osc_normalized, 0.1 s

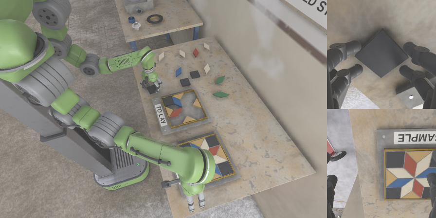R 401 -517 192, 0 0 -100, 0 100 0, 126, tips 18 -74 147, 18 74 147, -18 74 147, -18 -74 147. L 406 109 26, 0 1 -100, 80 -61 0, 53, tips 18 35 146, 18 -34 146, -18 -34 147, -18 34 146. Base. Camera 323 -617 867, 11 54 -83, 96 -28 -6

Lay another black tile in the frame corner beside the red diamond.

[0.000, 0.000, 0.000, 0.000, 0.000, 0.000, -1.00, 0.000, 0.000, 0.000, 0.000, 0.000, 0.000, 0.000, 0.000, 0.000, 0.000, 0.000, 0.000, 0.000, 0.000, 0.000, 0.000, 0.000, 0.000, 0.24, 0.000, 0.016, 0.006, 0.000, -0.022, 0.007, 0.000, -0.020, 0.007, 0.000, 0.020, 0.007, 0.000, 0.000, 0.000]
